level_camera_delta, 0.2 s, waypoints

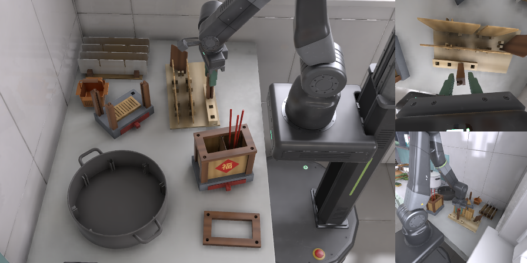R 52 977 960, 0 100 0, -28 0 96, 33. Camera 1893, 1 79 61, 100 -1 0

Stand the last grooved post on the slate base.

R500500500500500500467
